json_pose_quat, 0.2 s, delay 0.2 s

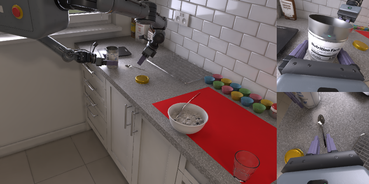R 600 -251 965, -5 50 -87, 100 9 -1, 26. L 563 -81 954, 64 -75 -18, -76 -65 1, 94. Base. Camera -719 -775 1581, 80 32 -51, 40 -92 5
{"right": {"position": [0.600, -0.251, 0.965], "rotation": [0.194, -0.652, -0.712, -0.172], "gripper": 0.026}, "left": {"position": [0.563, -0.081, 0.954], "rotation": [0.270, 0.697, -0.319, 0.582], "gripper": 0.094}, "base": [0.000, 0.000, 0.000]}

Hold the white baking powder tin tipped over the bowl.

{"left": {"position": [0.564, -0.080, 0.954], "rotation": [0.270, 0.697, -0.320, 0.582], "gripper": 0.054}}
